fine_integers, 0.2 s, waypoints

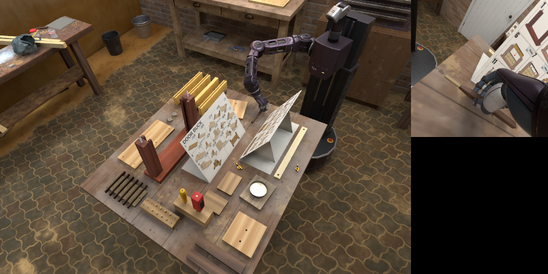R 506 -112 34, 0 0 -100, -16 99 0, 8, tips 10 30 103, 21 50 104, 1 51 104, -8 34 48, -16 30 49. Base. Camera 1507 624 1232, -37 -52 -77, -75 65 -8
50571,-11165,3444,-2461,31298,-47,783,1041,3025,10278,2081,4995,10406,88,5142,10395,-809,3395,4843,-1634,3017,4858,0,0,0

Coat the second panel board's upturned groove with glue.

51611,-11512,7282,-2025,30925,-498,0,1458,6014,8599,1723,3432,9672,389,3616,9637,-823,3402,4798,-1574,3096,4825,11,-19,4
